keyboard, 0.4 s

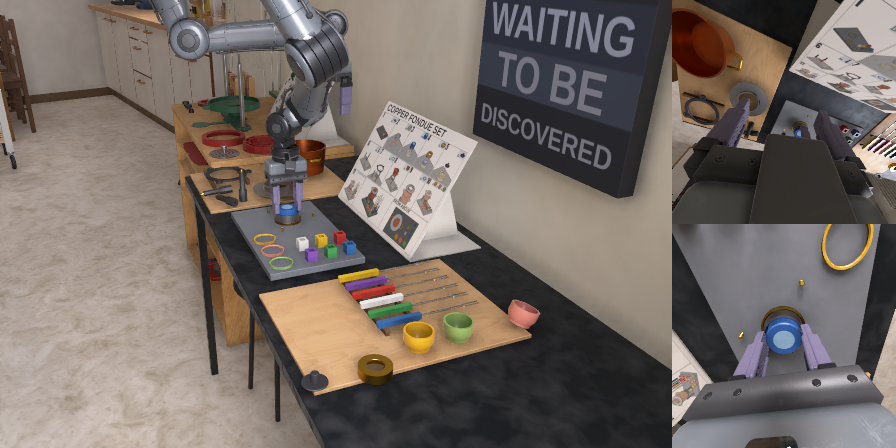R -119 577 1386, 0 100 0, -92 0 -38, 46. L -3 372 1591, 0 100 0, 56 0 -83, 94. Base. Camera 633, 0 41 91, 100 -1 0

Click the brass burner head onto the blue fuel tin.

R> z13
